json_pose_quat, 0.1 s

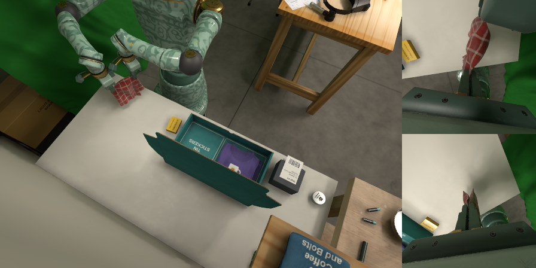R 536 -38 960, -5 1 -100, -39 -92 1, 3. L 427 11 961, 5 -3 -100, -39 -92 1, 3. Base. Camera 895 596 1864, -36 -16 -92, -46 89 2
{"right": {"position": [0.536, -0.038, 0.960], "rotation": [0.000, -0.980, 0.200, 0.024], "gripper": 0.003}, "left": {"position": [0.427, 0.011, 0.961], "rotation": [0.010, 0.980, -0.197, 0.025], "gripper": 0.003}, "base": [0.000, 0.000, 0.000]}

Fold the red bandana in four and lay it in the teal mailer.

{"right": {"position": [0.531, -0.046, 0.967], "rotation": [0.002, -0.968, 0.251, 0.024], "gripper": 0.005}, "left": {"position": [0.426, 0.019, 0.969], "rotation": [0.007, 0.968, -0.248, 0.025], "gripper": 0.005}}
